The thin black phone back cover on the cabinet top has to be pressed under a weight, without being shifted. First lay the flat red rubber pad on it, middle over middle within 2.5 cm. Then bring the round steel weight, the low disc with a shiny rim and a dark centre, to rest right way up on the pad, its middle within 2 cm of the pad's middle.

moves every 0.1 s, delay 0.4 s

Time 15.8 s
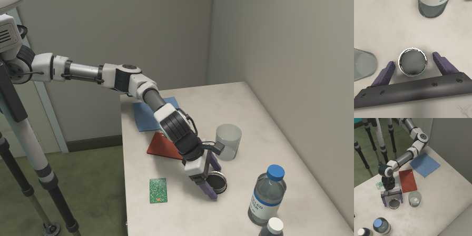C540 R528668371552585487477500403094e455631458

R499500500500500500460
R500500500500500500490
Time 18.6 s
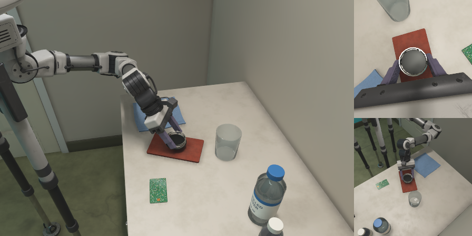C540 R498662409551585485472500404063e437638499

hold
R500502500500500500540
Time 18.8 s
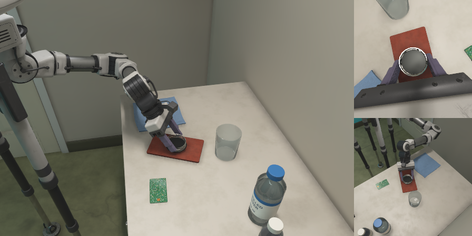C540 R499665409551585485472500404063e436639499

R500502500500500500540
R500501500501500500540
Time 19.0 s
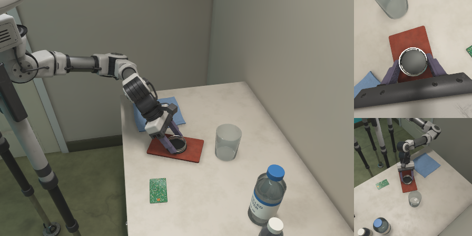C540 R499666409552584485471500404063e436640499

R500501500501500500540
R500500500500500500528
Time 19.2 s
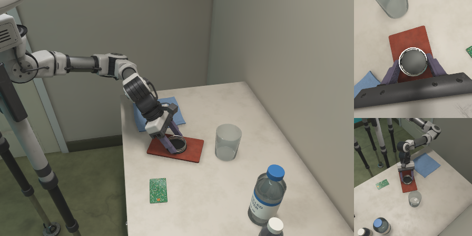C540 R499666409551584485472500404063e436640499

hold
hold
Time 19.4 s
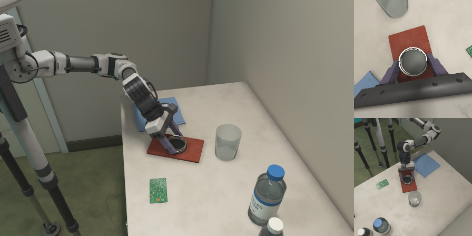C540 R498666409551584485472500404075e436640499

hold
R499493500
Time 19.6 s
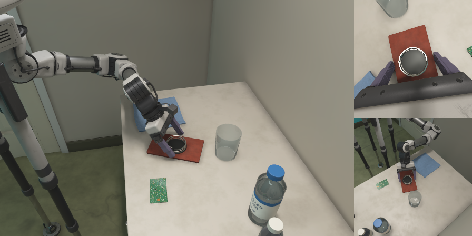C540 R499666409551585485472500404103e436640499

R499481500
R495466501
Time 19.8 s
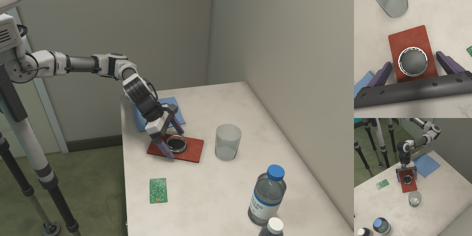C540 R499666409551585485472500404110e436640499

R488454503
R481449506
R476450507e504478503
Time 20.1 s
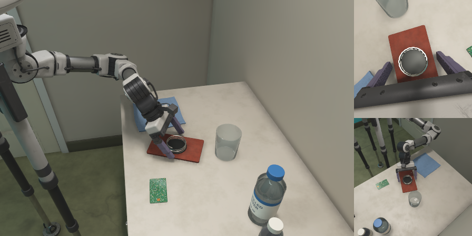C540 R498666409551585485472500404110e436640499

R478457507e502477506
R482468505e500472509
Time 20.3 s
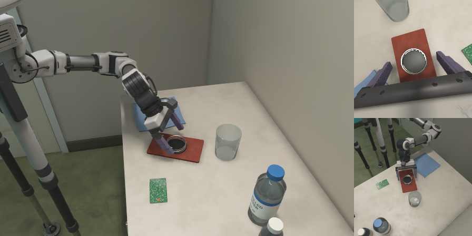C540 R498660409551585485472500404110e437637499

R489480504500500500500e498474510
Re498486506
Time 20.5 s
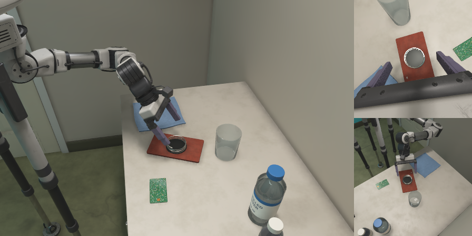C540 R494649410551584485472500404110e439631500

R499498500
hold
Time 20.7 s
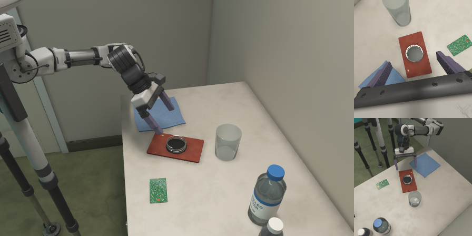C540 R489640411551584485471500404110e439627501

hold
hold
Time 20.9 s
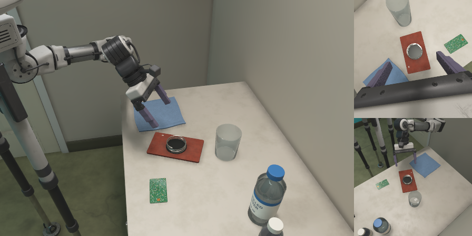C540 R487636412552584485471500404110e439621503

hold
hold
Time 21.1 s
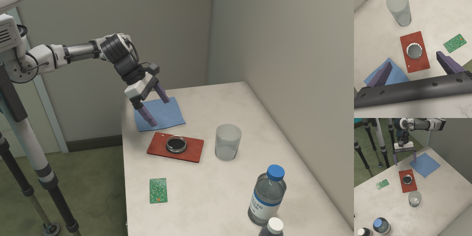C540 R486635412551584485471500404110e438620503

hold
hold
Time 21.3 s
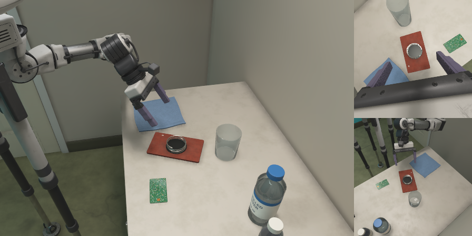C540 R486635412551584485471500404110e439620503

hold
hold
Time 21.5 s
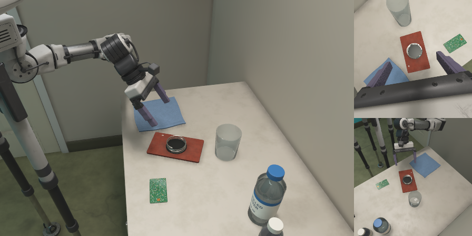C540 R486635412551584485471500404110e439620503

hold
hold
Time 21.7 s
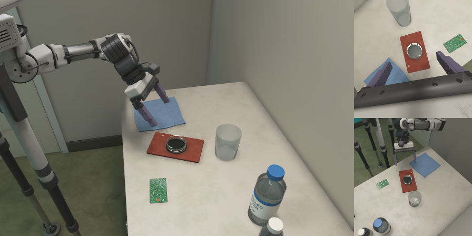C540 R486635412551584485471500404110e439620503

hold
hold
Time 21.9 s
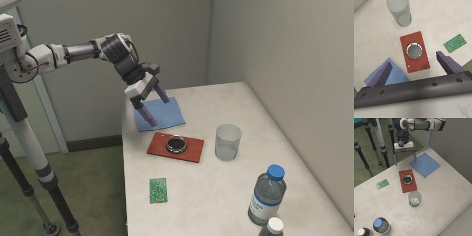C540 R486635412551584485471500404110e439620503

done
